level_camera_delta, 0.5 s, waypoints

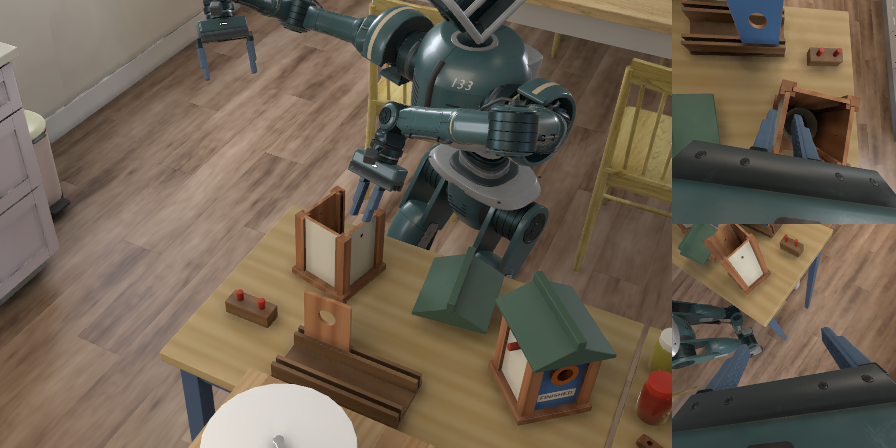R -231 990 1728, 19 81 -56, -95 0 -32, 100. L 68 1103 1353, -33 87 -37, -75 -1 66, 22. Base. Camera 1304, 1 64 77, 100 -1 0

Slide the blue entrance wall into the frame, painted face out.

R500500500 L500494500500500500500 B499503507
